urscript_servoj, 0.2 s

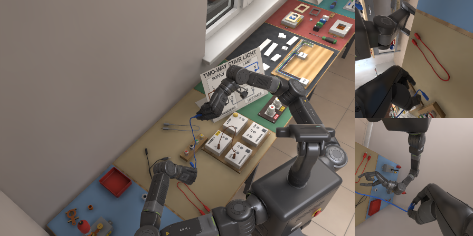R joints 104 16 -63 84 127 -63 -95, 424 134 428, 42 70 -57, -86 51 0, 1, tips 15 34 125, 16 56 126, 7 45 63, -10 43 56, -22 42 51. L joints 73 75 -77 118 117 -63 -139, 382 218 97, 55 -47 -69, 82 46 34, 16, tips 15 -25 124, 15 -69 125, 6 -43 74, -10 -40 66, -21 -39 60. Torso joints 274. Base. Camera -217 588 1379, 55 -30 -78, -51 -86 -3
servoj([1.8070, 0.2746, -1.1070, 1.4680, 2.2133, -1.1036, -1.6595]) # right
rq_move(253) # right
set_thumb([0.015, 0.034, 0.125]) # right
set_index([0.016, 0.056, 0.126]) # right
set_middle([0.007, 0.045, 0.063]) # right
set_ring([-0.010, 0.043, 0.056]) # right
set_little([-0.022, 0.042, 0.051]) # right
servoj([1.2677, 1.3054, -1.3429, 2.0551, 2.0450, -1.1053, -2.4215]) # left
rq_move(213) # left
set_thumb([0.015, -0.025, 0.124]) # left
set_index([0.015, -0.069, 0.125]) # left
set_middle([0.006, -0.043, 0.074]) # left
set_ring([-0.010, -0.040, 0.066]) # left
set_little([-0.021, -0.039, 0.060]) # left
set_torso([0.274])
set_base([0.000, 0.000, 0.0000])

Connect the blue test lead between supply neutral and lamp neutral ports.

servoj([1.7910, 0.2150, -1.0639, 1.3461, 2.2800, -1.2329, -1.7942]) # right
rq_move(254) # right
set_thumb([0.016, 0.052, 0.119]) # right
set_index([0.019, 0.037, 0.118]) # right
set_ring([-0.011, 0.042, 0.056]) # right
set_little([-0.021, 0.041, 0.051]) # right
servoj([1.3048, 1.3009, -1.3594, 2.1484, 1.8490, -1.1279, -2.4811]) # left
set_thumb([0.015, -0.026, 0.124]) # left
set_middle([0.006, -0.043, 0.073]) # left
set_little([-0.022, -0.039, 0.060]) # left
